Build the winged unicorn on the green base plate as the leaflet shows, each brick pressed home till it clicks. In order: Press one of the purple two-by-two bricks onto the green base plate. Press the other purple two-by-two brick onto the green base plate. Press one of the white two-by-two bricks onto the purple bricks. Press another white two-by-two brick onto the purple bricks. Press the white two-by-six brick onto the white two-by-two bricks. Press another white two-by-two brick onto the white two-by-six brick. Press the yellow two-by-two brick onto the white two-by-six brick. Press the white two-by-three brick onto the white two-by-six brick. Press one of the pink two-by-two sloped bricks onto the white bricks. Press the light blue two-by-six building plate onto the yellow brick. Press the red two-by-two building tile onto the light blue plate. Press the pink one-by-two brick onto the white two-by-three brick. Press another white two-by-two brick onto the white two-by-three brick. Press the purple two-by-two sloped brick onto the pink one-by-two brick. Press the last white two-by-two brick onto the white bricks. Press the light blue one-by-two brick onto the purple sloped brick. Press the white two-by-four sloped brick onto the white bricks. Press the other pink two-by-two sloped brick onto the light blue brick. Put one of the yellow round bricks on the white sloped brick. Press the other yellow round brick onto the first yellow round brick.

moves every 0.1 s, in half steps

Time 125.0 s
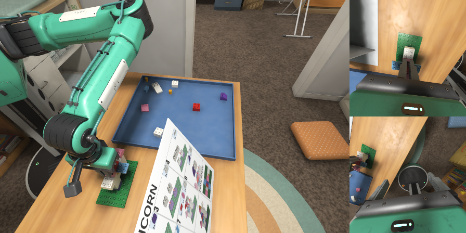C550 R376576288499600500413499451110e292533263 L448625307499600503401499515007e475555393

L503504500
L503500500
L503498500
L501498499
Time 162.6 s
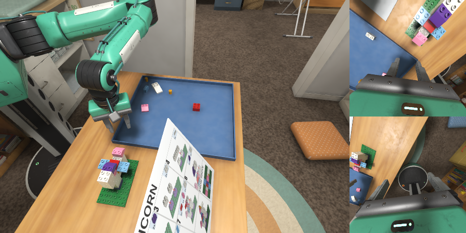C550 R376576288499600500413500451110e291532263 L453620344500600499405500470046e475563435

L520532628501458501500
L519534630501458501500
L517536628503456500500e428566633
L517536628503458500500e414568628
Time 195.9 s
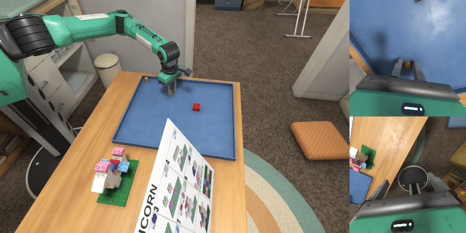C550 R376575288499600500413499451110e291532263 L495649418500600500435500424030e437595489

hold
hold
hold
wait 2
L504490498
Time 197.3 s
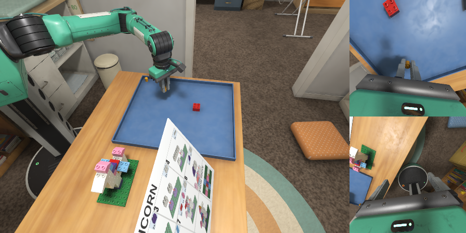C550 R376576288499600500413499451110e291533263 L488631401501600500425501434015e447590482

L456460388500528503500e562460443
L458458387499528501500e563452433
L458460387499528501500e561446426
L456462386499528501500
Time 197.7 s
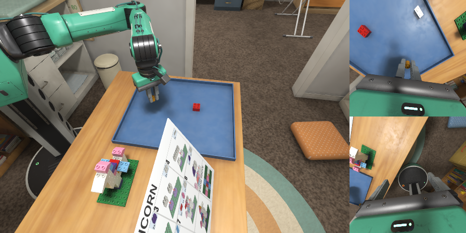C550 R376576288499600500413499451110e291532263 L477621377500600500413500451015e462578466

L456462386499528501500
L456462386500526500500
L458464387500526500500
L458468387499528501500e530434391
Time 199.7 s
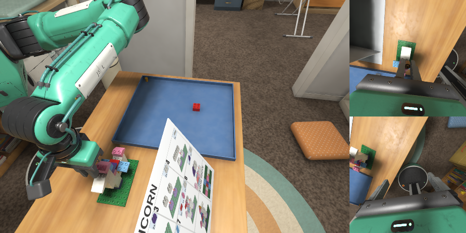C550 R376576288499600500413500451110e291532263 L445609300500600498401500515015e472548390

L506534505
L504528504
L503518503
hold
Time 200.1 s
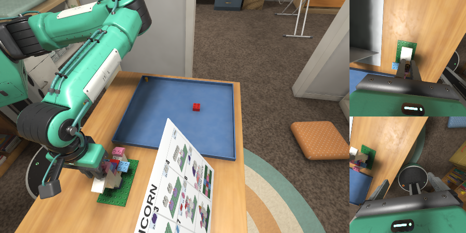C550 R376576288499600500413499451110e291532263 L445614301500600497401500515015e473550391

hold
hold
L503498497
L503492494501500501500
L501496496
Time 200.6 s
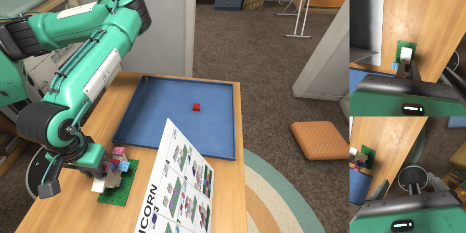C550 R376576288499600500413499451110e291532263 L445613301499600498401500515015e473550391

L501506499
L503512503
L506512503
L504508501
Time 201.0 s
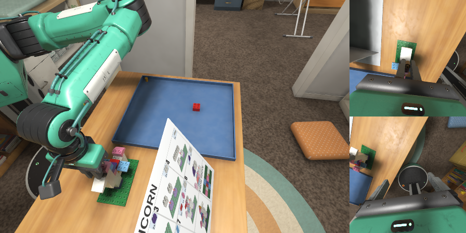C550 R376576288499600500413499451110e291532263 L445614302499600498401500515015e473550391

hold
hold
L503510500
L503514500
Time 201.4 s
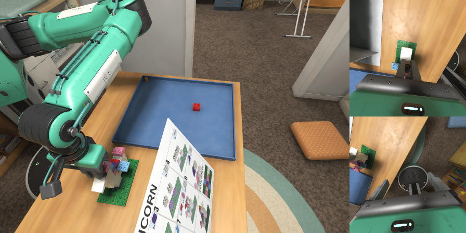C550 R376576288499600500413499451110e291532263 L445615302499600498401500515015e473551391

L504516501
L504516501
hold
hold
L504512501
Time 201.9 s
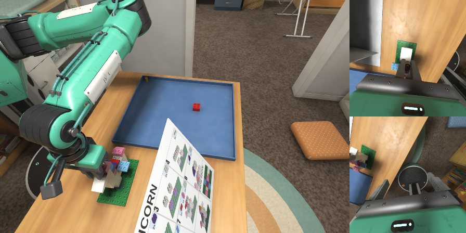C550 R376576288499600500413500451110e291532263 L445615302499600498401500515015e473551391

L503510500e496488493
L503508500
L503506500500500500510
L503504500500500500509
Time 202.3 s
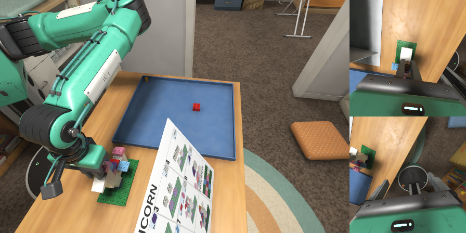C550 R376576288499600500413499451110e292532263 L445615302499600498401500515025e473550391

hold
hold
L501500499
L503488497
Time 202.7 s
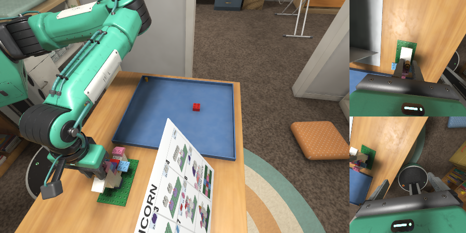C550 R376576288499600500413499451110e291532263 L445615302499600498401500515024e473550391

L504474498
L503464503
L505464510
L505476530
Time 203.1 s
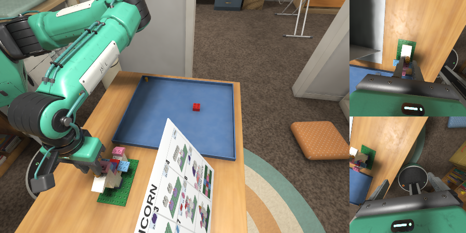C550 R376576288499600500413500451110e291532263 L445608303499600498401500515024e473548393

L508490554
L513502583e510504575
L515512604e511514600
L514518617501502501500e507526610
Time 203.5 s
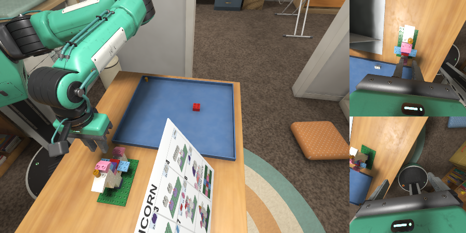C550 R376576288499600500413500451110e291532263 L447607320500600497401500515024e475550410

L516524621e500536615
L516528621e492544618
L516532621
L516536621503502500500
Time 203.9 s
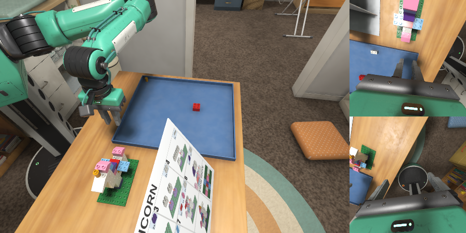C550 R376576288499600500413500451110e291532263 L450612347500600497401500516024e474561438

L516538624
L516538624
L516538624
L516540621e416584613
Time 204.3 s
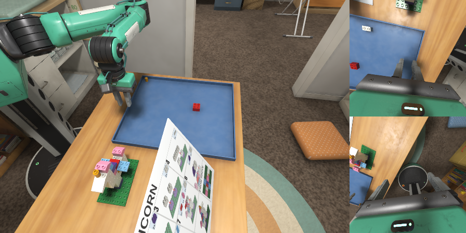C550 R376576288499600500413500451110e291532263 L453619374500600498401501516024e462578466

L516540621503502503500e402580611
L516540621e391548606
L516540624e378510608
L517538625e371484601
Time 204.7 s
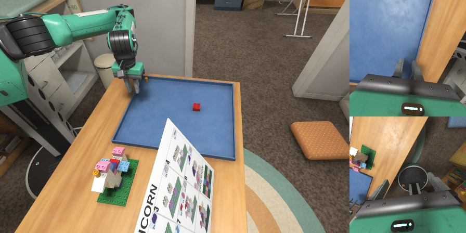C550 R376576288499600500413500451110e291533263 L456627401499600498402499517024e438589490

L519536624e367486587
L517536622503502497500e367504567
L516536621e372492553
L515534610503500500500e391466544
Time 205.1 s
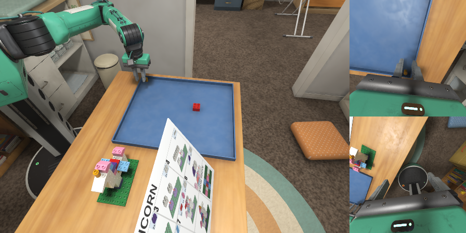C550 R376575288499600500413500451110e291532263 L459634428500600499402500518024e411587505

L512530593e408474532
L509524563
L507520539
L505514518
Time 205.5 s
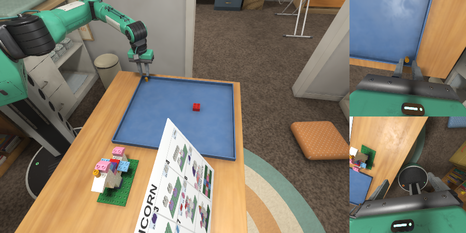C550 R376576288499600500413499451110e291532263 L461639443500600500402500518024e399583509

hold
hold
hold
hold
L504524498
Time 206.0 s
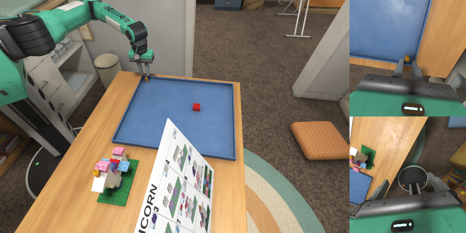C550 R376576288499600500413499451110e291532263 L461640444500600500402500518024e398583509

L506544500
L506548500e487494505
L503542500e493474504
L501526501e490476505
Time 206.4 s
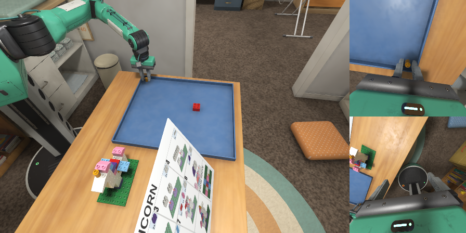C550 R376576288499600500413499451110e291533263 L462649444500600500402500518024e400581509

hold
L501504499
L501504499500502500476
hold
hold
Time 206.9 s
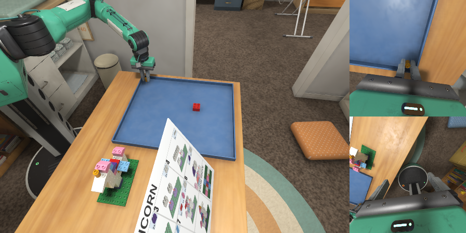C550 R376576288499600500413499451110e291533263 L461649444500600500402500519015e400580509

hold
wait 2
L504488498
L504474498
L501464496
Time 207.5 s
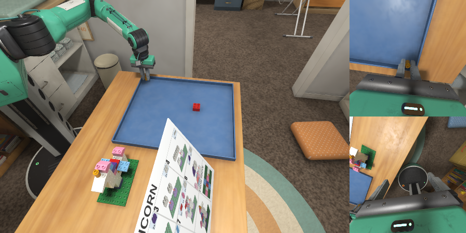C550 R376576288499600500413499451110e291533263 L462646444500600500402500519015e400579509

L501460490e486494503
L500460470
L498462443499498501500
L494464415e553498484
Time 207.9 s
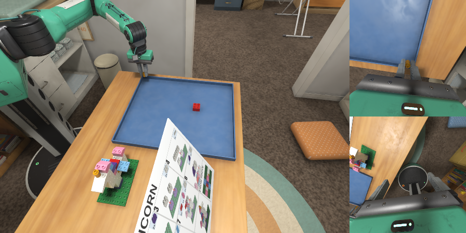C550 R376576288499600500413499451110e291533263 L461636437500600500402500518015e405577508

Re486502495 L492466394e580500473
L493466381500500500500e598498463
L490466376e610500447
L488468377e614494431
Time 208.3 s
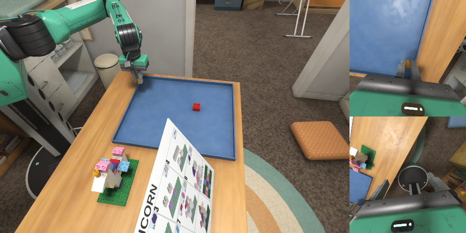C550 R376576288499600500413499451110e292533262 L458629416500600500402500518015e428577498

L490470379e613490420
L490468379499498501500e610492408
L488470377e605490396
L490470376
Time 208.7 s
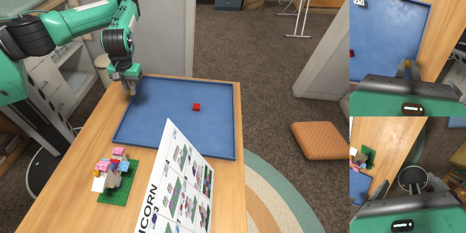C550 R376576288499600500413499451110e292533263 L455620386500600500401500517015e454574477

L488470377
L490472379499500499500
L490474379
L488474377500498500500
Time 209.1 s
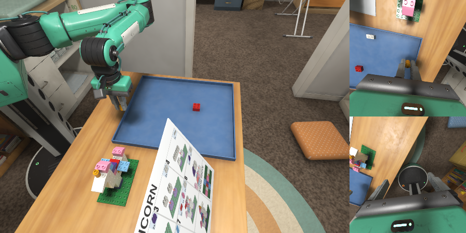C550 R376576288499600500413499451110e291533263 L452613359500600500401500517015e471570449

L488474377e539472364
L491476377
L491478377
L490484379
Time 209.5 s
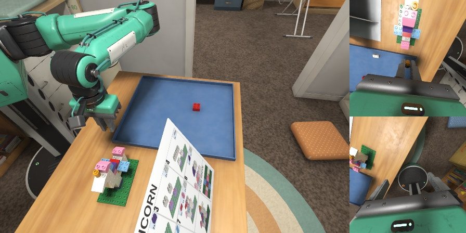C550 R376576288499600500413499451110e291533263 L449607332500600501401500516015e477565419

L490488381
L492496391
L494504407499498499500e487486406
L496514434e489490438
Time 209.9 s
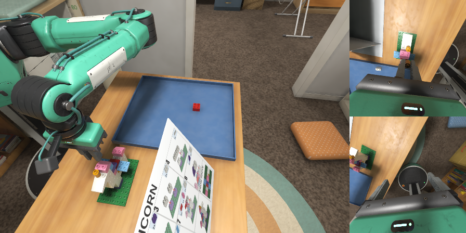C550 R376576288499600500413499451110e292533263 L446605310500600501401500516015e476563395

L500522462
L504518484
hold
L503504500
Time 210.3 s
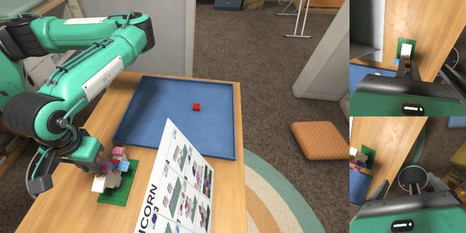C550 R376576288499600500413499451110e292533263 L445608303500600500401500515015e475563390

hold
hold
L504508498501500501500
L506514497
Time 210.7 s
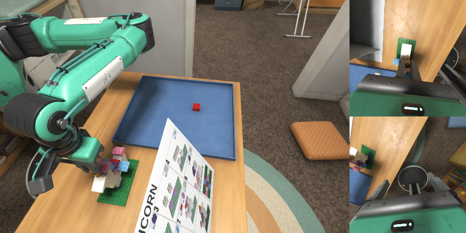C550 R376576288499600500413499451110e292533263 L445608303500600501401500515015e475564390

L504516496501500501500
L503514494
hold
hold
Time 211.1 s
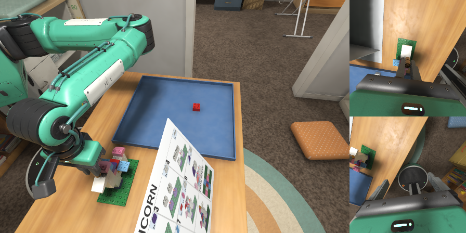C550 R376576288499600500413499451110e292533263 L445610302500600501401499515015e475564390

hold
L503510500
L503514500
L504516501
L506516500
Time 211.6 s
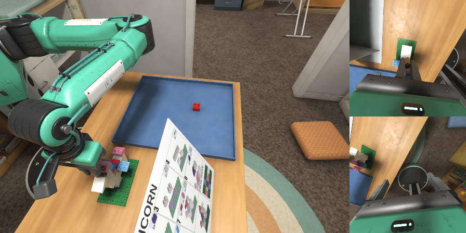C550 R376576288499600500413499451110e292533263 L445610302500600501401499515015e475565390

hold
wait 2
L504512501
L504510501
L503508500
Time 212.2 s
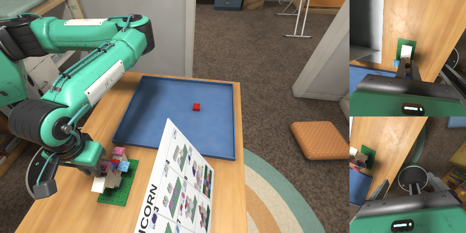C550 R376576288499600500413499451110e292533263 L445610302500600501401499515015e475565390

L503506500501500501510
L503504500500500500509
L503504500500500500500
hold
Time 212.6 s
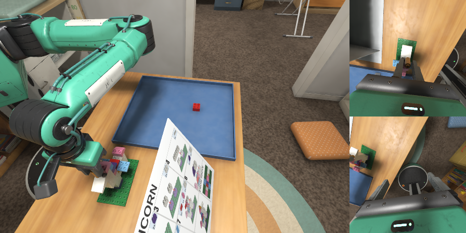C550 R376576288499600500413499451110e292533263 L446611302499600501401499515024e475565390

L501500499
L501488499
L503476500
L500466500
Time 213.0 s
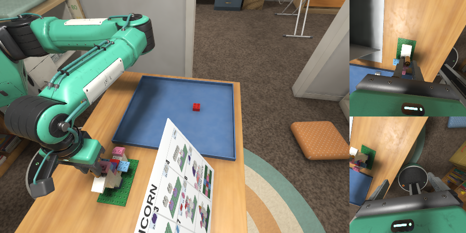C550 R376576288499600500413499451110e292533263 L445608302499600501401499515024e475564390

L496460504500500500540
L482462513500500500540
L464468527500500500540e497474503
L442474542500500500540e499474510
